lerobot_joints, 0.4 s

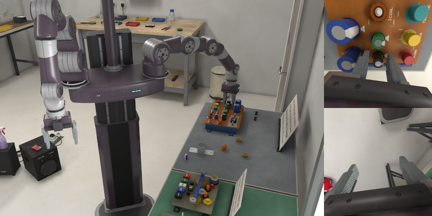R joints 16 18 27 125 0 11 -16, 319 -260 245, 0 0 -100, 0 100 0, 94. L joints 111 89 3 45 0 44 25, -128 686 59, 0 0 -100, -70 -71 0, 40. Torso joints 915. Base. Camera 1402 -136 938, -85 22 -47, 26 97 -1
{"right_j1.pos": 15.6, "right_j2.pos": 18.0, "right_j3.pos": 26.8, "right_j4.pos": 124.5, "right_j5.pos": 0.2, "right_j6.pos": 10.7, "right_j7.pos": -15.9, "right_grip.pos": 100, "left_j1.pos": 110.7, "left_j2.pos": 88.6, "left_j3.pos": 2.7, "left_j4.pos": 44.9, "left_j5.pos": -0.1, "left_j6.pos": 43.6, "left_j7.pos": 24.6, "left_grip.pos": 43, "t1.pos": 915.5, "forward.pos": 0.0, "left.pos": 0.0, "turn_left.pos": 0.0}

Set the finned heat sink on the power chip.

{"right_j1.pos": 15.6, "right_j2.pos": 18.0, "right_j3.pos": 26.8, "right_j4.pos": 124.5, "right_j5.pos": 0.2, "right_j6.pos": 10.7, "right_j7.pos": -15.9, "right_grip.pos": 100, "left_j1.pos": 110.4, "left_j2.pos": 78.5, "left_j3.pos": 5.8, "left_j4.pos": 53.9, "left_j5.pos": 0.2, "left_j6.pos": 42.0, "left_j7.pos": 23.1, "left_grip.pos": 43, "t1.pos": 915.5, "forward.pos": 0.0, "left.pos": -0.1, "turn_left.pos": 0.0}
